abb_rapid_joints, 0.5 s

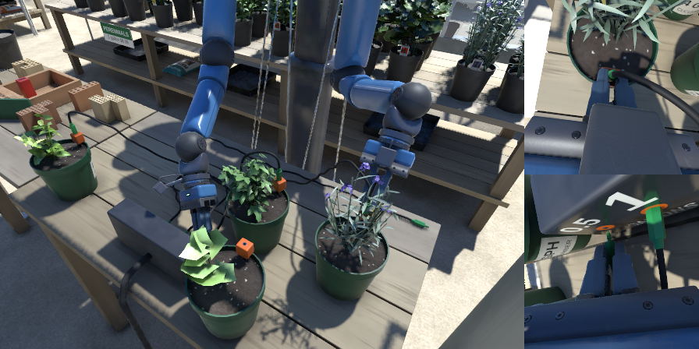R joints -26 24 52 28 -35 -161, 626 110 56, 50 53 -68, 0 -79 -61, 11. L joints 44 -9 121 26 -82 -41, 428 415 185, 64 1 -77, 0 -100 -1, 11. Torso joints 819. Base. Camera 946 492 669, -63 -42 -65, -56 83 0
T_ROB_R: MoveAbsJ [-25.6,24.4,52.1,27.5,-34.8,-160.8], vmax, fine, tool0;
T_ROB_R: g_MoveTo 10.7;
T_ROB_L: MoveAbsJ [43.9,-9.1,121.2,26.3,-81.6,-40.7], vmax, fine, tool0;
T_ROB_L: g_MoveTo 10.6;
Set_torso [819.0];
Set_base [0.0,0.0,0.0];

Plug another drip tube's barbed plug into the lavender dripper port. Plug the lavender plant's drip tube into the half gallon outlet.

T_ROB_R: MoveAbsJ [-25.5,24.1,52.8,27.3,-35.1,-160.5], vmax, fine, tool0;
T_ROB_R: g_MoveTo 0.0;
T_ROB_L: MoveAbsJ [43.2,-8.0,122.7,24.9,-85.7,-38.7], vmax, fine, tool0;
T_ROB_L: g_MoveTo 0.0;
Set_base [0.0,-0.1,0.0];
